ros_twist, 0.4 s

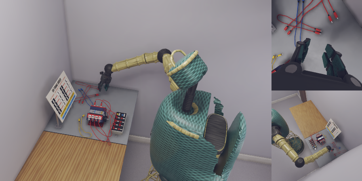R 806 -568 124, 24 7 -97, -67 -71 -22, 51. Base. Camera 56 934 1534, 21 -73 -65, -94 -34 8

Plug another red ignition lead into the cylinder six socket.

twist: {linear: {x: 0.205, y: 0.163, z: -0.062}, angular: {x: 0.12, y: 0.26, z: -0.81}}
gripper: {position: 0.058}
cmd_vel: {linear: {x: 0.000, y: 0.000}, angular: {z: 0.000}}
